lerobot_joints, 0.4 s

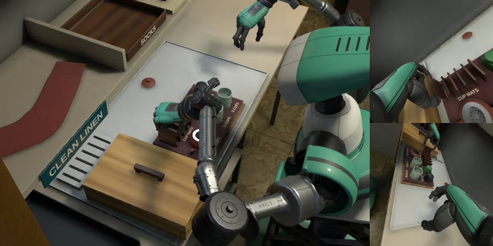R joints -7 80 60 121 117 -89 -23, 412 -322 958, 0 0 -100, 58 82 0, 62, tips 15 8 124, 24 85 125, 6 85 125, -10 40 66, -22 39 59. L joints 139 52 -103 125 70 -73 73, 539 108 913, 11 -1 -99, -99 9 -11, 38, tips 15 -10 124, 15 -81 125, 6 -45 63, -10 -42 56, -22 -42 51. Torso joints 103. Base. Camera 202 840 1866, 24 -61 -76, -93 -36 0
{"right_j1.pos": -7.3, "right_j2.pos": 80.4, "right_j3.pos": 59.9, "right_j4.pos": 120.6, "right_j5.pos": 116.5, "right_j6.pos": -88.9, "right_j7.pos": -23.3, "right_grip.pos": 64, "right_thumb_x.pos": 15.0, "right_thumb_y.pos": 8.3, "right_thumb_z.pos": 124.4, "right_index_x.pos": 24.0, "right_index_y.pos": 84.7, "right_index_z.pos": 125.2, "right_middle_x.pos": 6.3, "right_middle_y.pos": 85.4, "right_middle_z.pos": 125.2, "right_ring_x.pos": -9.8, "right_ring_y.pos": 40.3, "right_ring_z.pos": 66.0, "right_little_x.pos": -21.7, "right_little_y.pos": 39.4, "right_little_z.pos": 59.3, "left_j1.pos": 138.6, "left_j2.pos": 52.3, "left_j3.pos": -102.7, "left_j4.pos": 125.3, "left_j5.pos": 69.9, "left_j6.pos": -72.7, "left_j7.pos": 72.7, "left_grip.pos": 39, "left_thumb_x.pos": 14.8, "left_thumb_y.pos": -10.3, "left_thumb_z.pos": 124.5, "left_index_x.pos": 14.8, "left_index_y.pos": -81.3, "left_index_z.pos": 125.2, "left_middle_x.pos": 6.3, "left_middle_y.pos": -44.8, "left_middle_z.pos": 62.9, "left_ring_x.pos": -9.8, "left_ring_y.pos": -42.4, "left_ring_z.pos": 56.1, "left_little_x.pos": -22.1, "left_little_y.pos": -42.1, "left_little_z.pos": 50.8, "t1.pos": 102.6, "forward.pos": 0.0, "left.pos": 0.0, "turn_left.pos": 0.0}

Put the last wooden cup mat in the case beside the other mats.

{"right_j1.pos": -7.2, "right_j2.pos": 80.4, "right_j3.pos": 59.9, "right_j4.pos": 120.6, "right_j5.pos": 116.5, "right_j6.pos": -88.9, "right_j7.pos": -23.3, "right_grip.pos": 64, "right_thumb_x.pos": 15.1, "right_thumb_y.pos": 8.3, "right_thumb_z.pos": 124.4, "right_index_x.pos": 24.0, "right_index_y.pos": 84.8, "right_index_z.pos": 125.2, "right_middle_x.pos": 6.2, "right_middle_y.pos": 84.7, "right_middle_z.pos": 125.2, "right_ring_x.pos": -9.8, "right_ring_y.pos": 40.4, "right_ring_z.pos": 66.2, "right_little_x.pos": -21.3, "right_little_y.pos": 39.6, "right_little_z.pos": 58.9, "left_j1.pos": 138.3, "left_j2.pos": 52.6, "left_j3.pos": -102.7, "left_j4.pos": 125.7, "left_j5.pos": 69.8, "left_j6.pos": -72.7, "left_j7.pos": 72.9, "left_grip.pos": 23, "left_thumb_x.pos": 16.0, "left_thumb_y.pos": -32.0, "left_thumb_z.pos": 121.9, "left_index_x.pos": 17.0, "left_index_y.pos": -59.2, "left_index_z.pos": 121.8, "left_middle_x.pos": 6.3, "left_middle_y.pos": -44.8, "left_middle_z.pos": 62.9, "left_ring_x.pos": -9.9, "left_ring_y.pos": -42.1, "left_ring_z.pos": 56.1, "left_little_x.pos": -21.6, "left_little_y.pos": -41.7, "left_little_z.pos": 51.1, "t1.pos": 102.6, "forward.pos": 0.1, "left.pos": 0.0, "turn_left.pos": 0.0}
